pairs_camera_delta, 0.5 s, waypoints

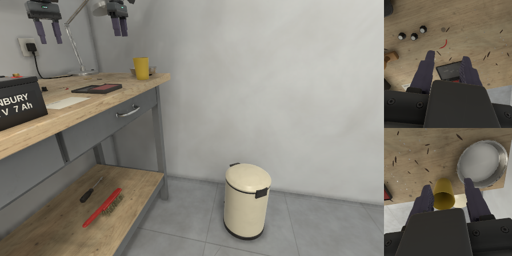R -342 -456 960, 3 92 39, 24 -38 89, 50. L -537 -335 760, 3 92 38, 67 -30 68, 41. Base. Camera 1052, -3 -92 -39

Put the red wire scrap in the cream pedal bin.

R: position x=-150 y=+88 z=+2 rotation rx=-0.7 ry=-21.1 rz=-8.4 grip=-19 | L: position x=+29 y=+76 z=+4 rotation rx=+0.5 ry=+15.0 rz=+6.3 grip=-9 | base forward=+0 left=+0 turn_left=+0.0
